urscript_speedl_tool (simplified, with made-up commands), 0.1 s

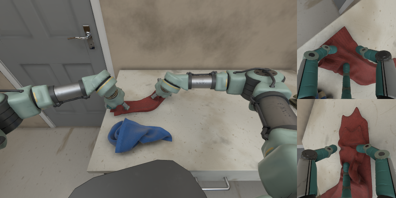R 64 464 576, -14 73 66, 15 68 -72, 52, tips 0 -33 146, 29 17 147, -30 18 147. L -148 465 473, 4 88 47, 6 -47 88, 50, tips 0 33 147, 29 -17 147, -28 -17 146. Base. Head -15 42. Camera 1273, 0 67 74, 100 0 0

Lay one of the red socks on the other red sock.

right: speedl(in_tool([0.003, -0.011, 0.000, 0.00, 0.00, 0.00]), a=5)
right: rq_move(160)
right: set_thumb([0.000, 0.000, 0.000])
right: set_index([0.000, 0.000, 0.000])
right: set_middle([0.000, 0.000, 0.000])
left: speedl(in_tool([0.013, 0.001, -0.001, 0.00, 0.00, 0.00]), a=5)
left: rq_move(164)
left: set_thumb([0.000, 0.000, 0.000])
left: set_index([0.000, 0.000, 0.000])
left: set_middle([0.000, 0.000, 0.000])
set_base([0.000, 0.000, 0.00])
set_head([0.00, 0.00])
